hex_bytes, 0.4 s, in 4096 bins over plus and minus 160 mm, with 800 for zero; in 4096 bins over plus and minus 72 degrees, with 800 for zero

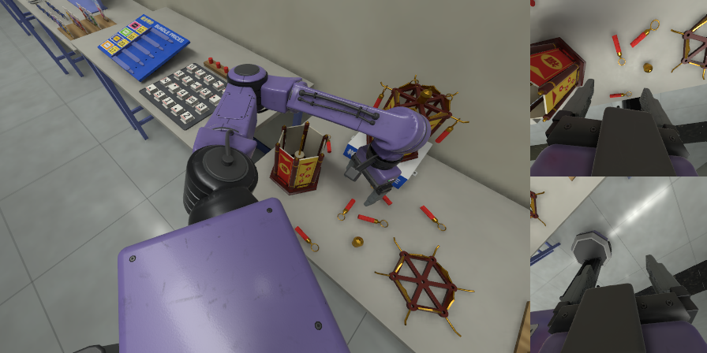R 411 357 -362, 0 100 0, 36 0 -93, 94. L 253 510 295, 0 100 0, 36 0 -93, 85. Base. Head 69 57. Camera 711, 0 84 54, 100 0 0

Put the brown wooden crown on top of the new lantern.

800800800800800800000A02C94A038078066EB197800800800800800
